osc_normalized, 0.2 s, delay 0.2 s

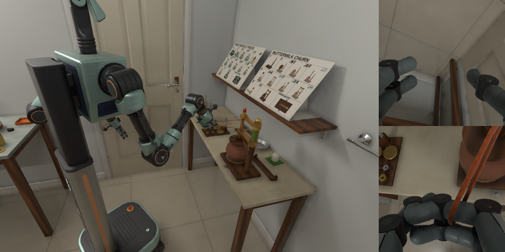R 549 -287 235, 61 -8 -79, -35 -92 -18, 0, tips 0 -12 148, 12 -20 108, -12 -20 110. L 243 249 61, 37 -4 -93, 9 100 -1, 54, tips 0 36 146, 12 -35 146, -12 -35 147. Base. Camera -237 -863 758, 63 61 -48, 71 -71 3

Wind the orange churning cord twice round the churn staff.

[-0.016, 0.201, -0.017, 0.162, 0.025, -0.002, 1.00, 0.000, 0.012, -0.009, 0.000, 0.000, 0.000, 0.000, 0.000, 0.000, 0.000, 0.000, 0.000, 0.000, 0.000, 0.000, 0.14, 0.000, 0.000, 0.000, 0.000, 0.000, 0.000, 0.000, 0.000, 0.000, 0.000, 0.000, 0.000]
